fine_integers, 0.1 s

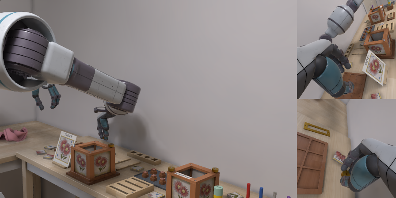R 845 107 69, 8 -2 -100, 56 83 3, 12, tips 22 42 153, 34 74 154, 8 74 154. L 569 255 266, 8 -16 -98, -41 89 -17, 36, tips 22 -30 153, 34 -87 155, 9 -86 154. Base. Camera -804 -1088 652, 86 48 -18, 49 -87 2
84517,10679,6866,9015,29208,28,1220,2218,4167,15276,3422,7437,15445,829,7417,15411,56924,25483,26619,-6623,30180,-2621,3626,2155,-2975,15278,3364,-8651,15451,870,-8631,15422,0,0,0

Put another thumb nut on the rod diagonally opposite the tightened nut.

79626,9309,8436,10481,28821,0,0,2317,6242,14495,3233,6360,15063,801,6444,15013,56883,25510,26539,-6631,30196,-2608,3640,2166,-2993,15296,3362,-8587,15456,867,-8646,15428,-2,3,0
